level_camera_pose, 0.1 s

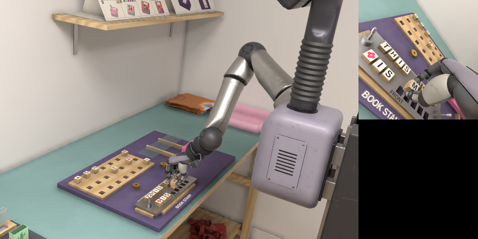R 55 648 1135, 0 100 0, -88 0 48, 6, tips 13 27 104, 13 53 105, 6 38 53, -8 35 48. Base. Camera 726, 4 36 93, 99 -11 0
R514662534500600500412500548006t500500500i500500500m500500500r500500500 B500500500

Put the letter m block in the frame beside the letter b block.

R514664534500600500412500548000t501510496i502490496r500501499
